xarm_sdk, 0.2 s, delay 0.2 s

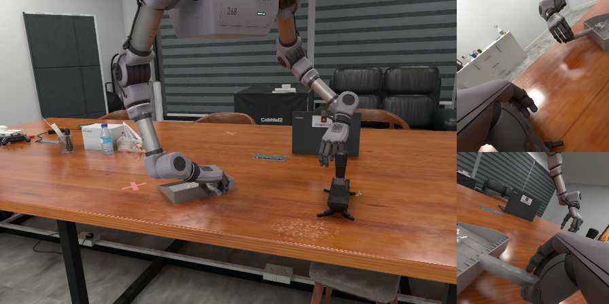R -82 4 807, -10 41 -91, 30 88 36, 20, tips 15 30 124, 22 65 125, 5 64 125, -12 62 122, -31 60 109. L 157 348 873, -5 -1 -100, -12 99 -1, 56, tips 15 -11 125, 24 -82 126, 5 -82 125, -11 -40 66, -27 -37 59. Base. Camera 724 -779 1257, -66 70 -27, 73 68 -4
right.set_servo_cartesian([-82.1, 4.5, 806.6, 158.2, -12.0, 166.1])
right.set_gripper_position(176)
right.move_thumb(15.3, 29.6, 124.4)
right.move_index(22.0, 64.5, 125.2)
right.move_middle(5.0, 64.5, 125.2)
right.move_ring(-12.1, 62.2, 121.9)
right.move_little(-30.8, 60.3, 109.5)
left.set_servo_cartesian([157.0, 348.2, 872.6, -179.6, -2.7, -172.9])
left.set_gripper_position(496)
left.move_thumb(14.8, -11.3, 124.6)
left.move_index(23.7, -82.3, 125.7)
left.move_middle(5.0, -82.3, 125.4)
left.move_ring(-11.3, -39.8, 66.4)
left.move_little(-27.0, -37.3, 59.3)
base.move(0.0, 0.0, 0.0)

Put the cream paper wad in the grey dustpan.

right.set_servo_cartesian([-82.1, 4.7, 806.6, 158.1, -12.0, 166.1])
right.set_gripper_position(47)
right.move_thumb(16.3, 39.5, 122.2)
right.move_index(21.1, 57.8, 123.3)
right.move_middle(5.0, 62.5, 124.1)
right.move_ring(-12.1, 58.9, 120.9)
right.move_little(-31.2, 60.1, 109.5)
left.set_servo_cartesian([235.6, 390.7, 855.3, -179.1, 5.7, -159.7])
left.set_gripper_position(495)
left.move_thumb(14.7, -11.1, 124.6)
left.move_index(23.5, -82.5, 125.7)
left.move_middle(5.0, -82.7, 125.8)
left.move_ring(-11.3, -39.8, 66.5)
left.move_little(-27.0, -37.3, 59.4)
base.move(0.1, -0.1, 0.0)
